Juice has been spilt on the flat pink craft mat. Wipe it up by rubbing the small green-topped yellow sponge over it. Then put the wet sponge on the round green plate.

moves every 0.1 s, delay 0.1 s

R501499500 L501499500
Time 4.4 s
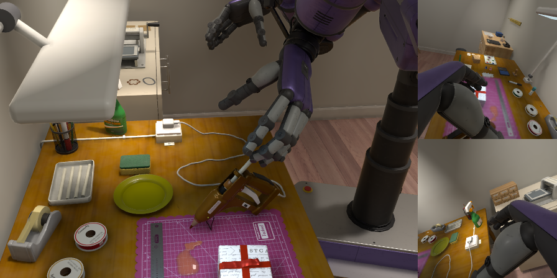C535 R528646620482555418403506525168t526482716i537682718m507683719r478684713l451681680e641686734 L521640463427566482471495596168t526518716i537318718m507317719r478316713l451319680e592514431

hold
Li502500500m501500500r500518502l500504502
Li503500500m502500500r501572489l503539511
Li504500500m503500500r503602448l510593492
Lm503500500r504583408l513604443
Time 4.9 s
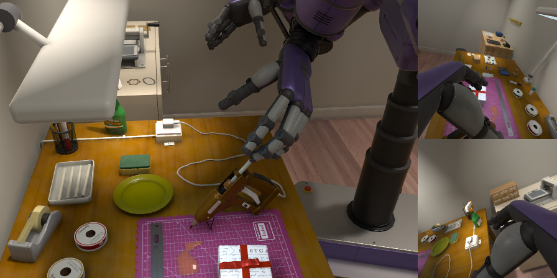C535 R528646620483555418403506525168t526482716i537682718m507683719r478684713l451681680e641686734 L521640463427566482472495596168t526518716i540318718m509317719r479395696l455371690e592514431

Lr503535422l508563421
Lr501505461l502515441
Ll500498479
Lr501500497
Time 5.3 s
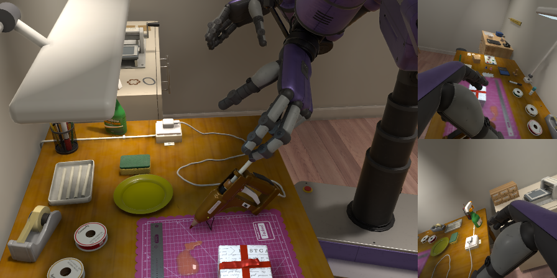C535 R528646620483555418403506525168t526482716i537682718m507683719r478684713l451681680e641686734 L521640463427566482471495596168t526519716i541318718m511317719r482430618l462433610e592513431

Ll501500497
L502499499
L501499498501499501500l501500497
L501498496502498502500l501499498
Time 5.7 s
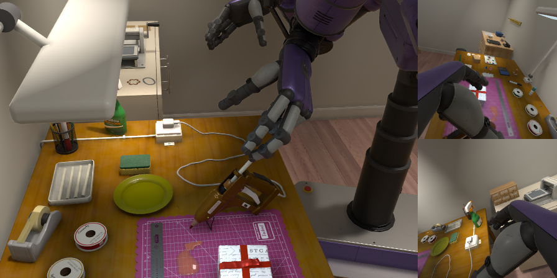C535 R528646620483555418403506525168t526482716i537682718m507683719r478684713l451681680e641686734 L521640463427566482471494595168t526519716i541318718m511317719r483430616l463433606e592514431

L500498495502498502500e495501504
L500497495502498502500l500499498e496499505
L500496494503497502500e498499504
L500496493504496503500e499500501
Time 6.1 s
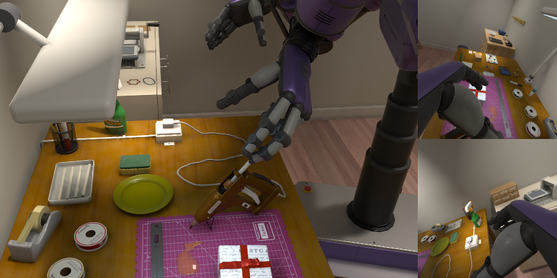C535 R528646620483555418403506525168t526482716i537682718m507683719r478684713l451681680e641686734 L520639461425564482468490594168t526519716i541318718m511317719r483430616l463432604e595513429

L499496491504496504500e499500501
L499496490504495504500e499500501
L499496490505495504500e500499500
L499496488506494505500e501499499
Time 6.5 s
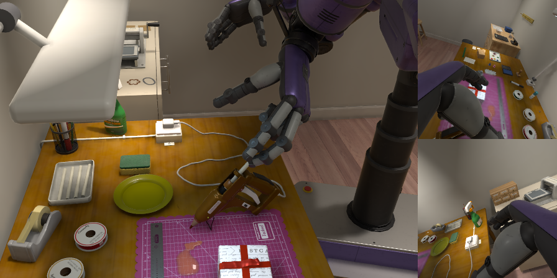C535 R528646620483555418403506525168t526482716i537682718m507683719r478684713l451681680e641686734 L519638456422560481462479590168t526519716i541318718m511317719r483430616l463432604e600512426

L499495487506493505500e502499499
L499495487507493505500e503499499
L498494487507493506500e504499498
L499494485508492506500e504499498
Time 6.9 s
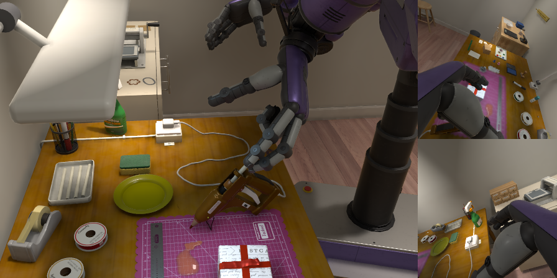C535 R528646620483555418403506525168t526482716i537682718m507683719r478684713l451681680e641686734 L517636451419555480456465582168t526519716i541318718m511317719r483430616l463432604e607511421

L499496484509492506500e505500497
L498495484509492507500e505499497
L499495484509491507500e504500498
L500494484509490507500e504501497
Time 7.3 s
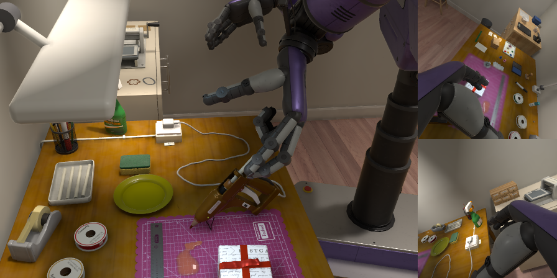C535 R528646620483555418403506525168t526482716i537682718m507683719r478684713l451681680e642686734 L516634445416550478451450572168t526519716i541318718m511317719r483430616l463432604e616511415

L500495484510490508500e505502496
L499496484511491508500e505501496
L499496483511490508500e505502495
L499496484512490508500e505504495
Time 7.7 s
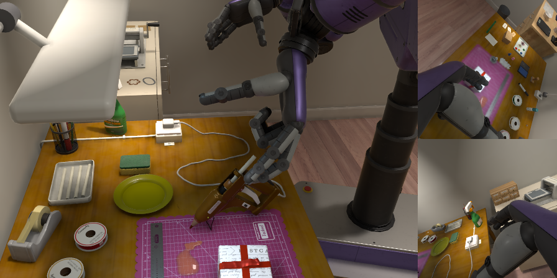C535 R528646620483555418403506524168t526482716i537682718m507683719r478684713l451681680e641686734 L515633437414542472450431551168t526519716i541318718m511317719r483430616l463432604e626512409

L499497485512490508500e505505494
L499496485513490508500e505505494
L499498485513489508500e504506493
L498498485513489509500e503508492
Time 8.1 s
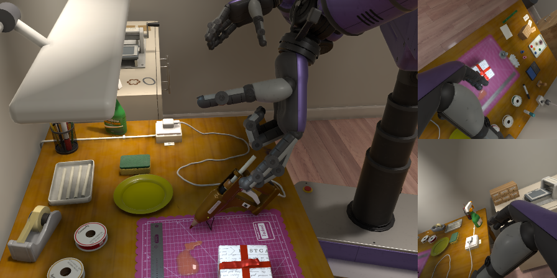C535 R528646620483555418403506524168t526482716i537682718m507683719r478684713l451681680e641686734 L513632430413537467454415527168t526519716i541318718m511317719r483430616l463432604e636515403

L498499487514490509500e503509492
L499499488514490509500e503510491
L499499489514490508500e502512491
L498500490515490508500e502514490
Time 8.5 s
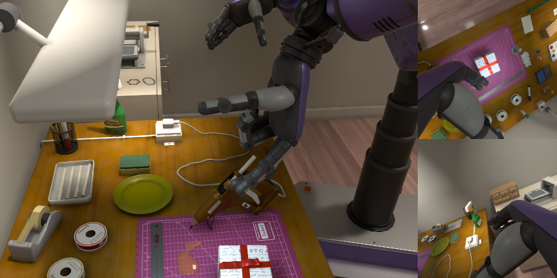C535 R528646620483555418403506525168t526482716i537682718m507683719r478684713l451681680e641686734 L512632426414533462463407504168t526519716i541318718m511317719r483430616l463432604e646519398

L497500491515491508500e501516489
L497500493515491508500e499517489
L497501494516491508500e498518489
L495501495516491507500e497520488
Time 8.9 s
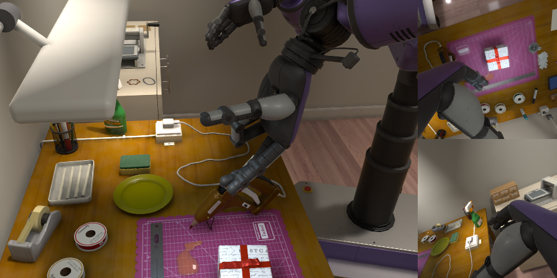C535 R528646620483555418403506525168t526482716i537682718m507683719r478684713l451681680e641686734 L509633422416532457477406475168t526519716i541318718m511317719r483430616l463432604e654525393

L495501496515492507500e495522487
L495501498515492507500e495524487
L494500500516492507500
L494501501516493507500
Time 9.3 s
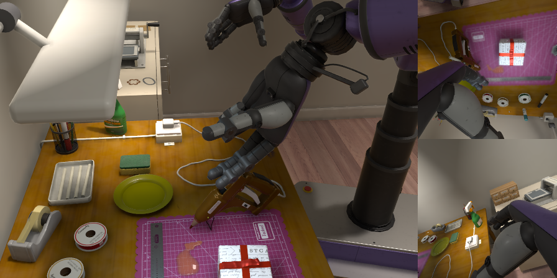C535 R528646620483555418403506525168t526482716i537682718m507683719r478684713l451681680e641686734 L506634421418534453492414450168t526519716i541318718m511317719r483430616l463432604e660532389

L493500501515493507500
L493500502515494507500
L493500504515495506500e491530486
L493499505515495505500e489531486
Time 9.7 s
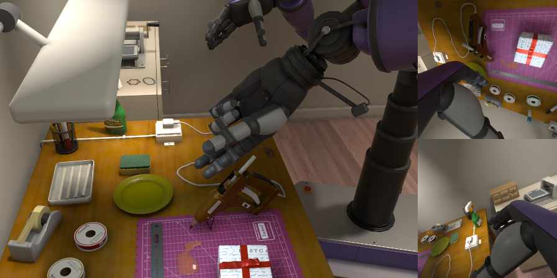C535 R528646620483555418403506525168t526482716i537682718m507683719r478684713l451681680e641686734 L503634422420538454507429430168t526519716i541318718m511317719r483430616l463432604e665539385

L493498506514495505500e488530487
L492498507514495506500e487530488
L492498507514496506500e487530489
L492497507513496505500e486529489
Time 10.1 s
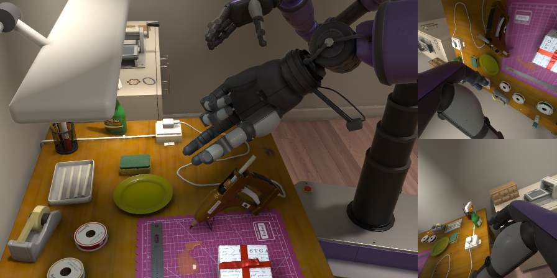C535 R528646620483555418403506525168t526482716i537682718m507683719r478684713l451681680e642686734 L499634425421542456518447417168t526519716i541318718m511317719r483430616l463432604e667547382

L492497507513497504500e484529490
L492497508513497504500e484528491
L493496508512497504500e484528491
L493496508511498504500e483527492
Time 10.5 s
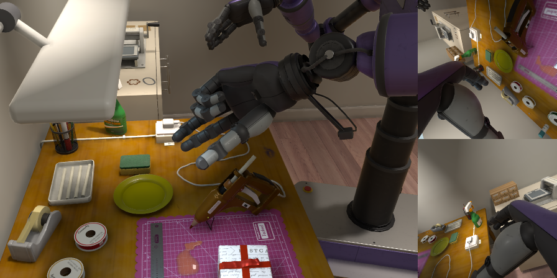C535 R528646620483555418403506525168t526482716i537682718m507683719r478684713l451681680e641686734 L494633430421547461527469409168t526519716i541318718m511317719r483430616l463432604e667554379

L493495508511498504500e482525493
L494496508510498503500e482525493
L494494507509499503500e483524493
L495495506509499503500e483523494
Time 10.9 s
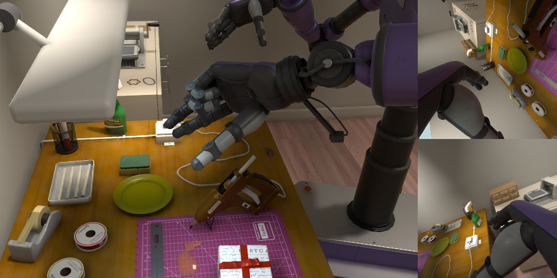C535 R528646620483555418403506525168t526482716i537682718m507683719r478684713l451681680e641686734 L491632433420549466530483406168t526519716i541318718m511317719r483430616l463432604e667560378

L495495506508499503500e482521495
L496496506507499502500e482520495
L496495506507499502500e482520495
L497495505506499502500e481518496
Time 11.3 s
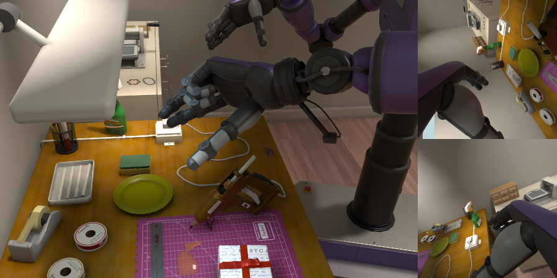C535 R528646620483555418403506525168t526482716i537682718m507683719r478684713l451681680e641686734 L488630436419550470532496405168t526519716i541318718m511317719r483430616l463432604e667564377

L498496504505499502500e483517496
L498496504505500502500e482516497
L498496504504500501500e481515497
L499497502503500501500e482514497
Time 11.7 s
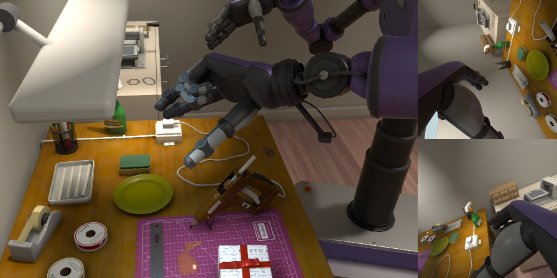C535 R528646620483555418403506525168t526482716i537682718m507683719r478684713l451681680e641686734 L487629438418551473533504406168t526519716i541318718m511317719r483430616l463432604e666566376

L500498502502500501500
L500498501
L501499500501500500500
hold
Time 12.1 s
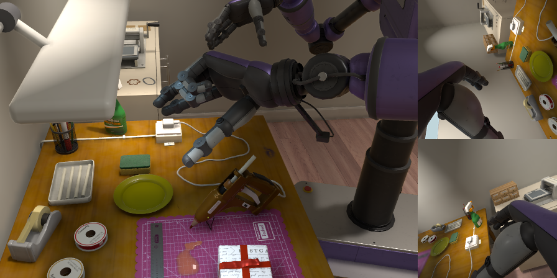C535 R528646620483555418403506525168t526482716i537682718m507683719r478684713l451681680e641686734 L486628439418551474533507406168t526519716i541318718m511317719r483430616l463432604e666567376

hold
hold
hold
hold
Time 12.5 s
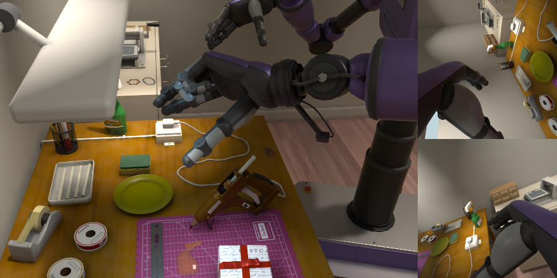C535 R528646620483555418403506525168t526482716i537682718m507683719r478684713l451681680e641686734 L486628439418551475533507406168t526519716i541318718m511317719r483430616l463432604e666567376

L503498499
hold
hold
hold
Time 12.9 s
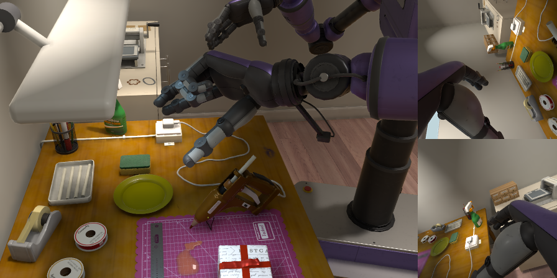C535 R528646620483555418403506525168t526482716i537682718m507683719r478684713l451681680e641686734 L486628439418551475533507406168t526519716i541318718m511317719r483430616l463432604e667566376

L499502503501499500500t500498501i500503501m500502500
L497505508502497499500t500490502i500513501m500510500
L494510514503494498500t500489501i500514501m500512500
L491512520505492497500t500487501i500511500m500512500
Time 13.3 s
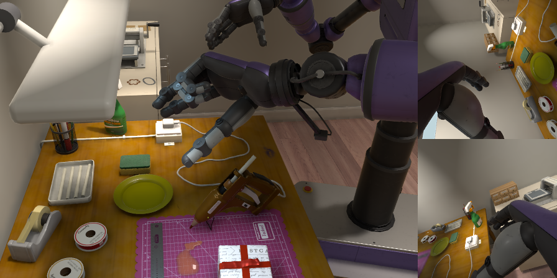C535 R528646620482555418403506525168t526482716i537682718m507683719r478684713l451681680e641686734 L484632443421555472539510409152t527508718i541332720m511328719r483430616l463432604e663573375

L488516527506489497500t500489500i500510500m500512500
L486519531507488496500t500489500i500510500m500512500
L485521534508487496500t500490500i500510500m500512500
L485522535509487496500t500490500i500509500m500511500
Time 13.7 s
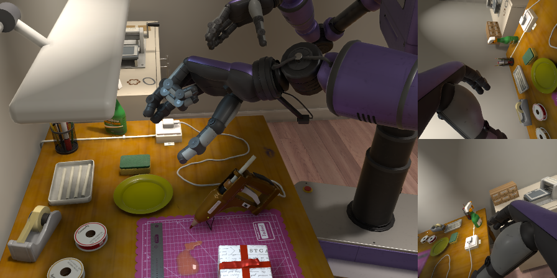C535 R528646620482555418403506525168t526482716i537682718m507683719r478684713l451681680e641686734 L478642456433565464558516420124t527494718i541345720m511344719r483430616l463432604e644586375

L484523535509487497500t500497500i500503500m500505500
L484524535508487496500t500497500i500503500m500503500
L484524535508487496500t500497500
L484523535509488496500
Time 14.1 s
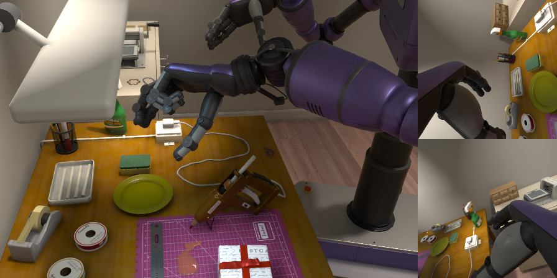C535 R528646620482555418403506525168t526482716i537682718m507683719r478684713l451681680e641686734 L471653470446574460575521437114t527489718i541349720m511348719r483430616l463432604e619597382

L484524534509488496500m500503500r500500499
L484524534508487496500t499501500i500499500m500501500r499500500
L484525534508487496500t500496500i500502500m500502500r500500499e442529538
L483525534508487496500t500501500i500499500m500499500r499500500e446527540
